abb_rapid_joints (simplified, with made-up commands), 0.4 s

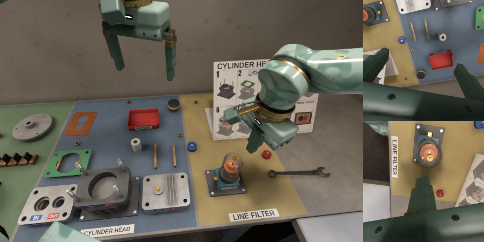R joints 115 19 -114 104 -99 82 -81, 425 -56 214, 0 0 -100, 69 72 0, 0. L joints 118 46 -90 106 156 -128 108, 423 214 381, 0 0 -100, 0 100 0, 110. Torso joints 387. Base. Head 19 47. Camera 125 27 584, 65 22 -73, 33 -95 0
T_ROB_R: MoveAbsJ [114.6,18.7,-114.4,103.8,-98.7,81.9,-81.1], v10, fine, tool0;
T_ROB_R: g_MoveTo 0.0;
T_ROB_L: MoveAbsJ [118.1,46.3,-89.6,106.1,156.2,-127.7,107.8], v10, fine, tool0;
T_ROB_L: g_MoveTo 110.0;
Set_torso [387.0];
Set_base [0.0,0.0,0.0];
Set_head [19.1,46.9];

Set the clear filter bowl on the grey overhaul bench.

T_ROB_R: MoveAbsJ [113.7,16.4,-114.4,102.5,-98.7,81.1,-87.4], v40, fine, tool0;
T_ROB_R: g_MoveTo 36.8;
Set_base [0.2,0.0,0.0];
Set_head [19.0,46.9];
